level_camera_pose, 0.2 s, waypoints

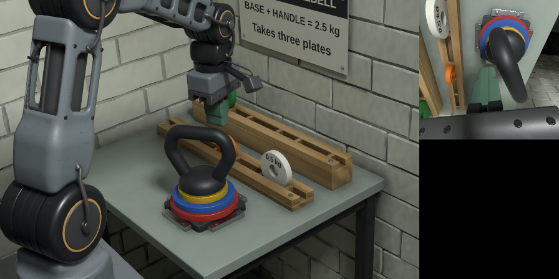R -30 565 1187, 0 100 1, -59 0 -81, 0. Base. Camera 759, -4 46 89, 100 8 0
R493641547500600501441500419000 B500500500

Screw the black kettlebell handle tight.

R487638545500600501454500411040
